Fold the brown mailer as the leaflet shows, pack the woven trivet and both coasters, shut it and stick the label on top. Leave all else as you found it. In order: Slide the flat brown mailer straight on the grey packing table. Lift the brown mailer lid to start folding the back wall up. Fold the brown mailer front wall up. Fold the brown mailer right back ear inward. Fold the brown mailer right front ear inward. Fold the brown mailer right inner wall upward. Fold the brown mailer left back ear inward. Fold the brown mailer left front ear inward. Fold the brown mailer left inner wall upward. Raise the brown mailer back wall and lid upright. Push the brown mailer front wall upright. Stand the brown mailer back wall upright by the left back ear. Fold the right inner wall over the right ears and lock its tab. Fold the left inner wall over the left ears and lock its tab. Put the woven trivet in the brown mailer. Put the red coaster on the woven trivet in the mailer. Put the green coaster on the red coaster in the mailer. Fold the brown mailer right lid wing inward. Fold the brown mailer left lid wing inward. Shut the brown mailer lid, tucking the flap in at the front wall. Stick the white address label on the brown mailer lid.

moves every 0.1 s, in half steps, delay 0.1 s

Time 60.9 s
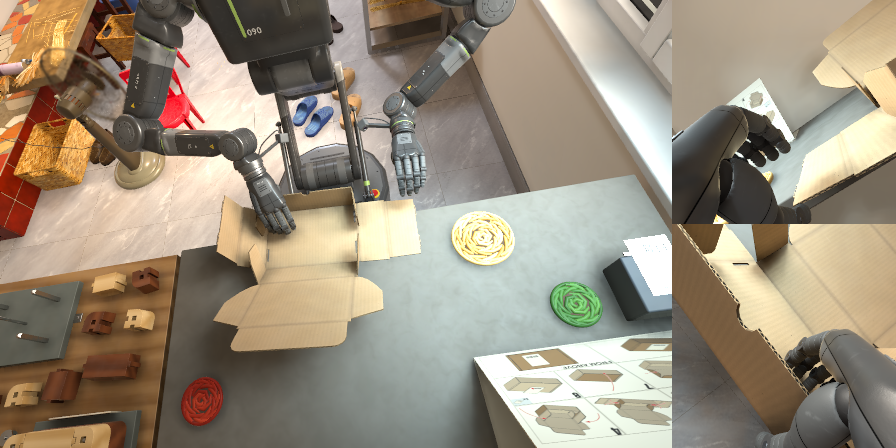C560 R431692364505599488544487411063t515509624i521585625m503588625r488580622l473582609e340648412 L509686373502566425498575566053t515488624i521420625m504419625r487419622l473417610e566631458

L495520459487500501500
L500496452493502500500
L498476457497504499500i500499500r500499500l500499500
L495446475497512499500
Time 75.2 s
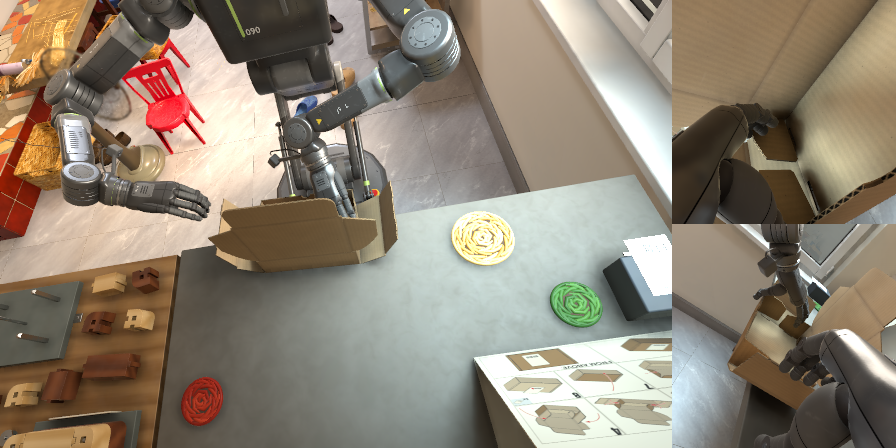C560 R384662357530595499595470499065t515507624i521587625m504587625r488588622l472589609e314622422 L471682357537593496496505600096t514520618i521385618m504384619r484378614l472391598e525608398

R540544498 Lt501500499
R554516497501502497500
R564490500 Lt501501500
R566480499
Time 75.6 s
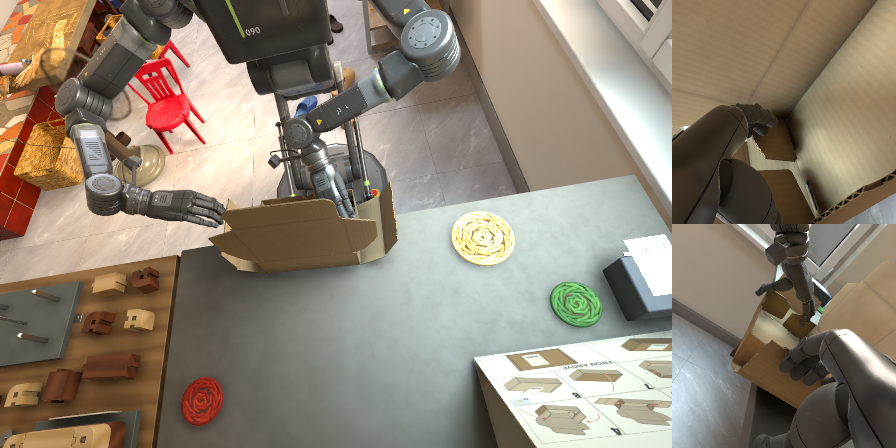C560 R392669356534594500594466498065t515507624i521587625m504587625r488588622l472589609e317627420 L471682357537593497496505600096t514521617i521384618m504384619r483377614l472391598e525608398

R567480501e517500477 Li500500499
R572486500m499507501e521502472
R574494501m499508501e525506472
R568498502m500503500e528510472 Lt502502498i500498499m500497498r501495496l500494495
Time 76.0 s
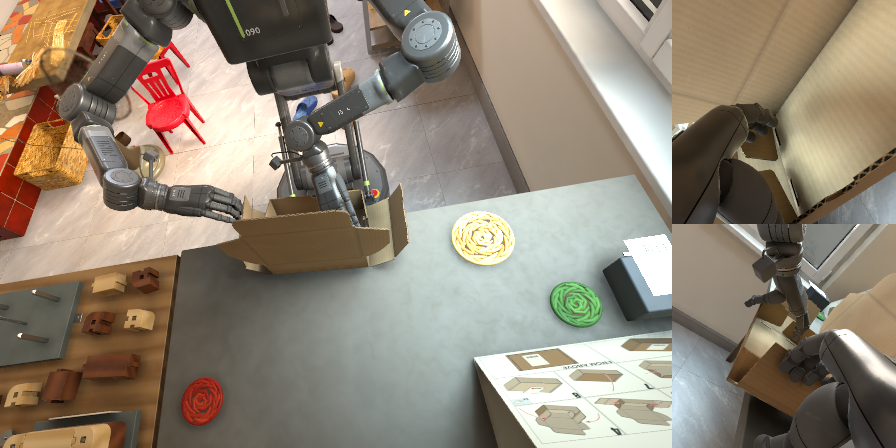C560 R405666356534594500594466498064t515507624i521587625m504586626r488588622l472589609e321628414 L472685357536593500496502600096t514523618i521384617m504384619r487387619l472391598e526609399

R563510505m500501500e529514474
R543510503 Lt499502498m500498499l500495496
R523506503m500499500 Lt499501499
hold
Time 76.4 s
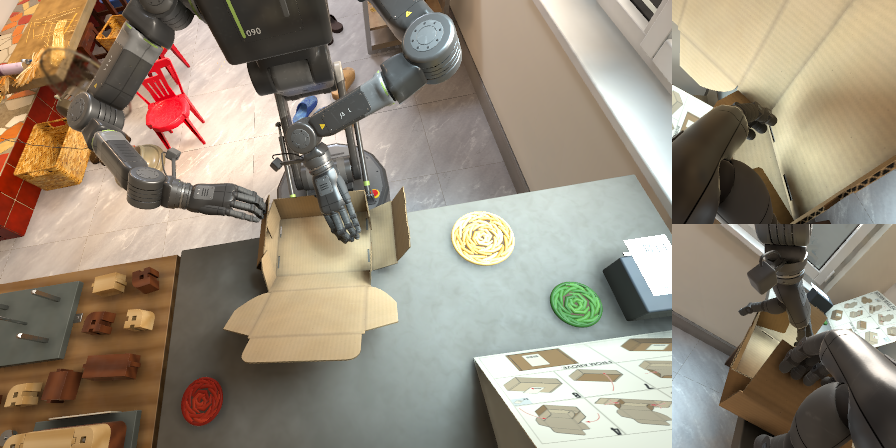C560 R416668357534594500594466498065t515507624i521587625m504588626r488588622l472589609e326630411 L472685357536593501495500600096t515525616i521382617m504381618r487381614l472385594e526609399

hold
Lt501499500
R504500502i501500500 L501498502
R518516503500500504500
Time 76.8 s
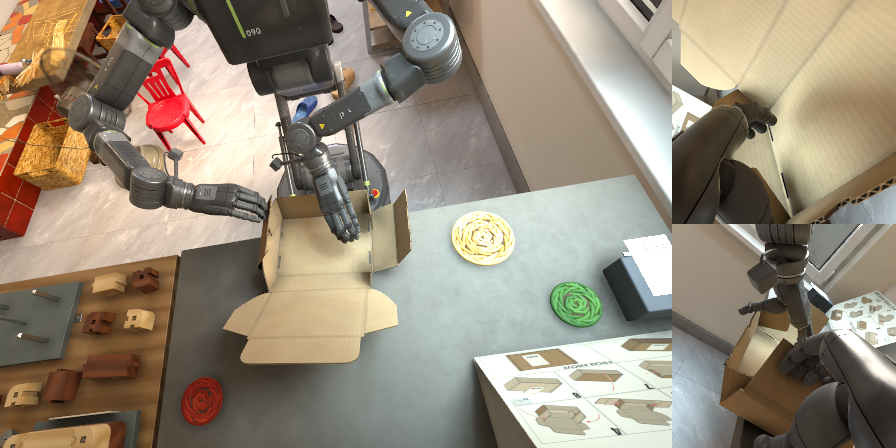C560 R416668357534594500594466498065t515507624i521587625m504587625r488588622l472589609e326630411 L472684357536593501495500600096t515525615i521382617m504382618r487381614l472385594e526609399

R533536506501500509500t500503500i500498500m500497500r500498500l500498500
R539546508501500513500t500508500i500496500m500498500r500497500
R533544506499500514500t501519499i499491500m500495500r500494500l500495500
R523538503499500519500t502532494i499483498m500491498
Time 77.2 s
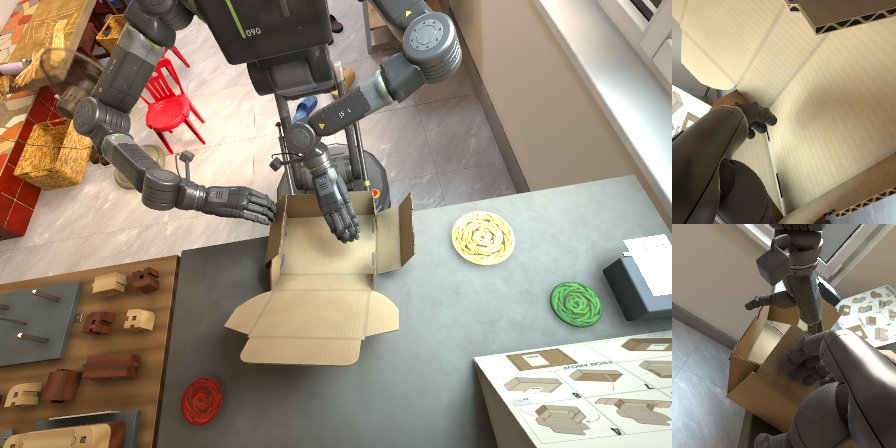C560 R422675358528596500596472498058t515511624i521584625m504585625r488586622l472587609e330632408 L472684357536593501495500600096t516524615i521382617m504382618r487381614l472385594e526609399

R513528502499500522500t503535491i499480497m500488498r500494500l500495500
R504522500499500526500t499491501i500502500m500497500
R501524502501500530500t498482504i501506501m500498501r500494500l500495500
R501522502500500532500i501508502r500496500l500496500
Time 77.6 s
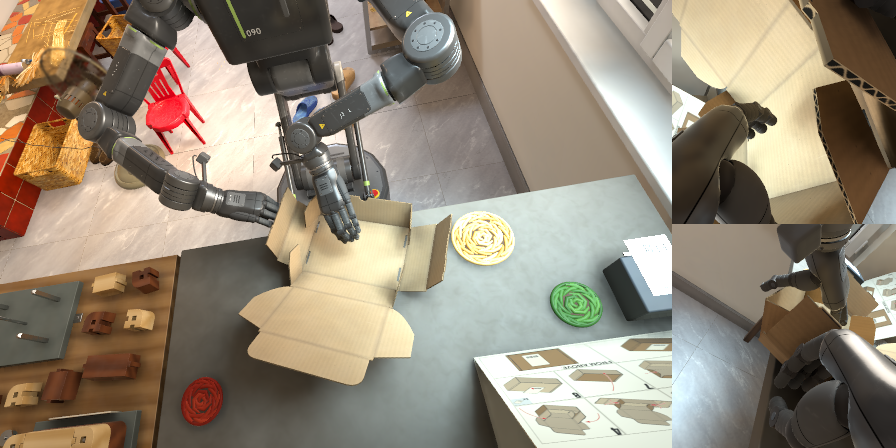C560 R423681357513599500599487498025t516533622i520571624m504576624r488579622l472582609e335631403 L472684357536593501495500600096t516524615i521382617m504382618r487381614l472385594e526609399

R499520503500500532500t499495501i501498501m500498501l500498500
R498514501499500526500t500503500i500499500m500501500r500496500l500496500
R498510501499500519500t501515498i500494499m500498500r500495500l500494500
R497504502t502528492i499487497m500493498r500495500l500494500
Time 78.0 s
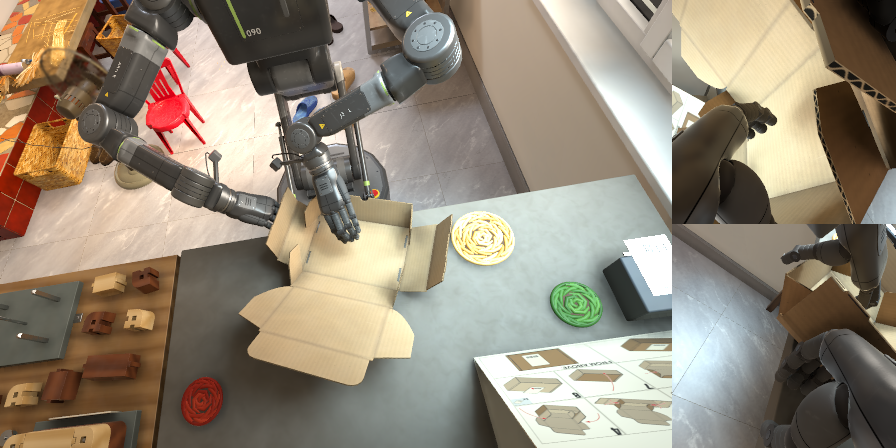C560 R422686357493600500600507498037t515522624i521573625m504575625r488574622l472577609e339628399 L472684357536593501495500600096t516524615i521382617m504382618r487381614l472385594e526609399

R496502500t504539484i499479495m500488497r500496500l500496500
R494500501501500497500t504535482i499479493m500487496r500496500l500496500
R496500500t503522489i500485495m501489498r500494500l500494500e494496501
R496500500501500497500t498477510i501506503m500504503r500498500l500498500
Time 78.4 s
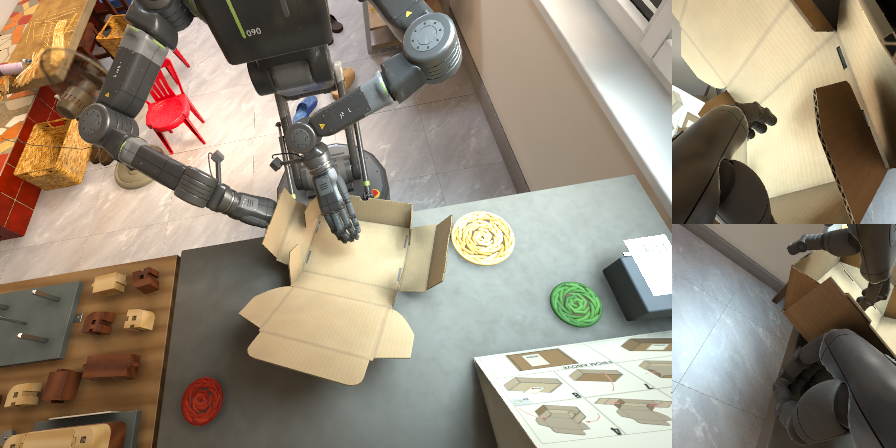C560 R421686357491600500600509498000t517553614i520560622m504563622r488569622l472571609e338628399 L472684357536593501495500600096t516524615i521382617m504382618r487381614l472385594e526609399

R496500500500500496500t498482510i501504503m500502504r500494500l500495500
R496500500499500494500t498484509i500502503m500500503r500494500l500494500
R494500501499500491500t499497503i500498501
R494500501500500488500t500503501i500495500m500495500r500494500l500494500
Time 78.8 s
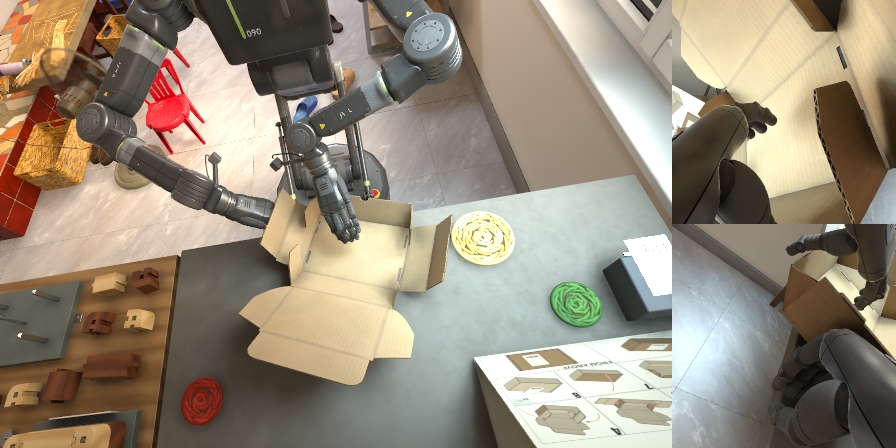C560 R420687357495600500600505499011t515536624i521563626m504563626r488562622l472564609e337629400 L472684357536593501495500600096t516524615i521382617m504382618r487381614l472385594e526609399

R494500501499500487500t500505500i500493500m500495500r500494500l500494500
R495500503499500487500t500505500i500494500m500495500r500494500l500494500
R495500503498500485500t500504500i500494500m500495500r500494500l501494500
R495500503501500486500i500493500m500495500r500495500l501495500
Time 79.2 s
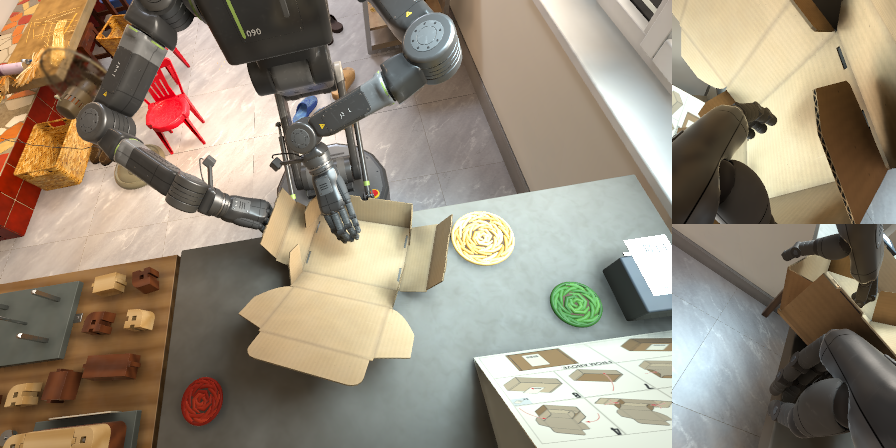C560 R419687357504600500600496499000t515541625i521556626m504557626r488555622l472557609e334631404 L472684357536593501495500600096t516524615i521382617m504382618r487381614l472385594e526609399

R494500501501500486500m500495500
R494498501499500487500t501509497i499494498m500497499
R496500500499500489500t503526488i498485494m500494497
R498498501499500494500t503528487i498485493m500494496
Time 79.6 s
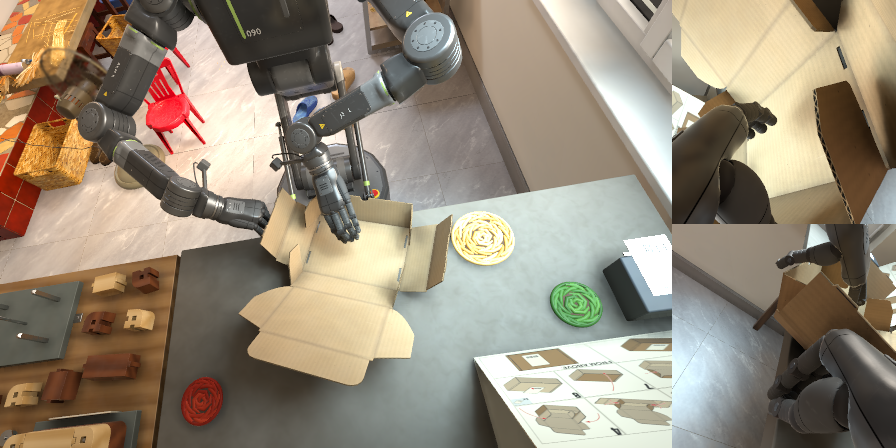C560 R418687357514599500599486499000t515543625i521552626m504552625r488551622l473553609e332633407 L472684357536593502495500600096t516524615i521382617m504382618r487381614l472385594e526609399

Rt503523489i499486494m500495497
Rt503511496i501491497m500498499
Rt502502499i502496499m500501500
Rt501500499i500497499
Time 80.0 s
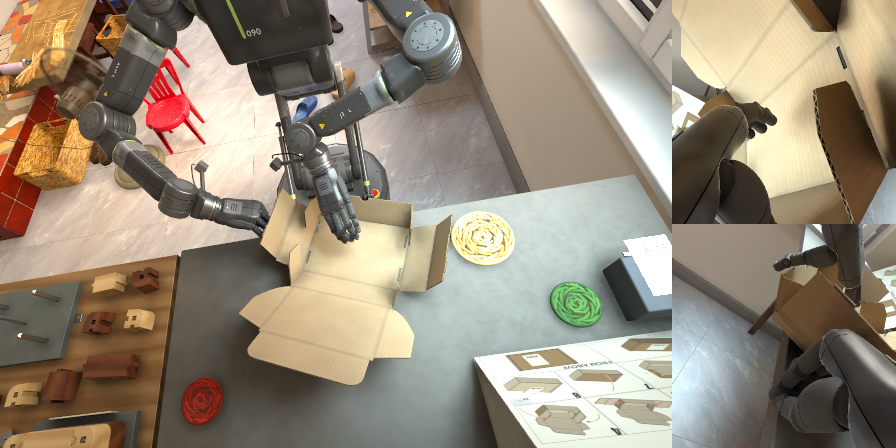C560 R418687357515599500599485499000t514546623i522553626m504552625r488551622l473553609e331633407 L472684357536593501495500600096t516524615i521382617m504382618r487381614l472385594e526609399

Rt501500499i499498499
hold
Ri500498499
R502498503m500499500
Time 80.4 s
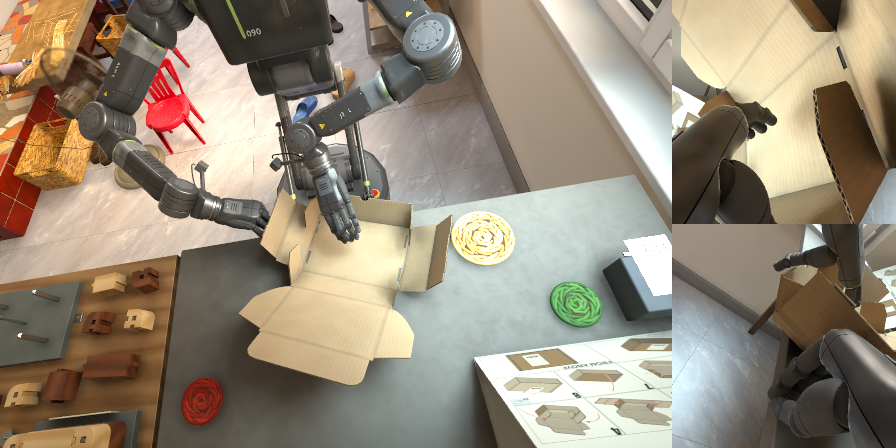C560 R418687357515599500599485499000t514544623i522553626m504553625r488551622l473553609e331633407 L472684357536593501495500600096t516524615i521382617m504382618r487381614l472385594e526609399

R501496506
R502496508
R501496506
hold
hold
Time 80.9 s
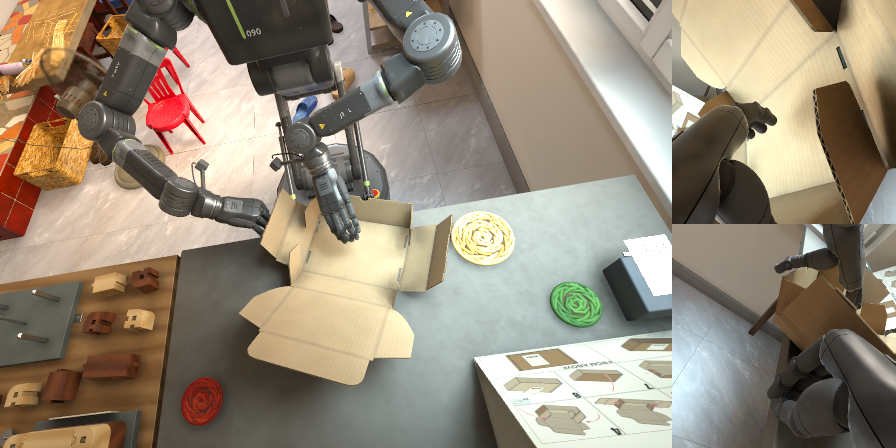C560 R418687358515599500599485499000t514544623i522553626m504552625r488551622l473553609e331633407 L472684357536593501495500600096t516524615i521382617m504382618r487381614l472385594e526609399

R501500502500500504500
R503500501501500509500
R504500502501500513500
R505502501500500516500
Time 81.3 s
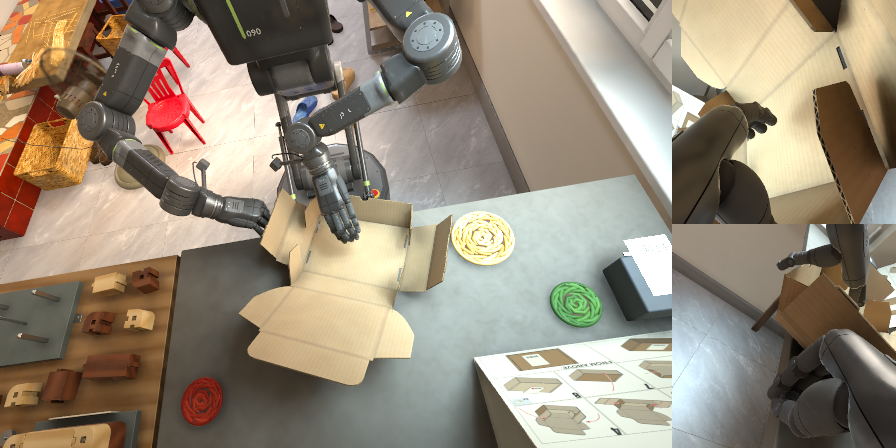C560 R418687358510599500599490499000t514544623i522553626m504552625r488551622l473553609e332632406 L472684357536593501495500600096t516524615i521382617m504382618r487381614l472385594e526609399

R505504501499500519500
R505502501499500519500i499497499
R504502502500500516500t501503499
R501500502500500512500
